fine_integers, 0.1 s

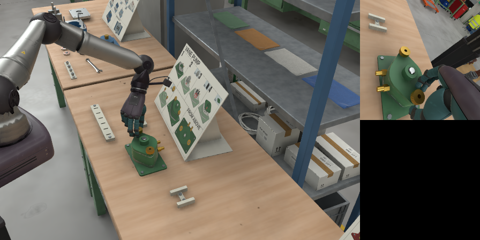R 503 -28 85, 0 1 -100, -91 -41 0, 38, tips 15 20 124, 24 73 125, 7 73 125, -10 40 66, -21 39 60. Base. Camera -226 -866 927, 61 53 -59, 66 -75 1
50276,-2828,8500,-26297,17092,95,3756,1533,2041,12404,2385,7304,12519,678,7290,12474,-963,4007,6613,-2129,3889,5989,0,0,0

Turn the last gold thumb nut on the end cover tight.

50298,-2805,8550,-29778,9977,-16,3757,1448,2056,12405,2385,7298,12521,680,7296,12470,-965,4013,6559,-2080,3865,5923,-5,6,-1
